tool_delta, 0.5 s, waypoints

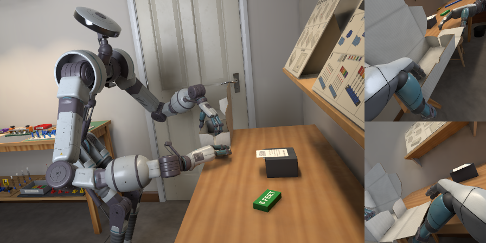R 79 473 1283, 39 39 83, 91 -31 -29, 119, tips 21 -14 152, 30 130 153, 6 130 154. L 98 468 1666, -9 100 -1, -68 -5 73, 99, tips 21 2 153, 30 -118 155, 6 -118 154. Base. Camera 495, -3 23 97, 99 13 0

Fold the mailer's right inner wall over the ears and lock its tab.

R536531516518506534500t500500500i500500500m500500500 L498500514494502500505t500500500i500500500m499490502 B500500500
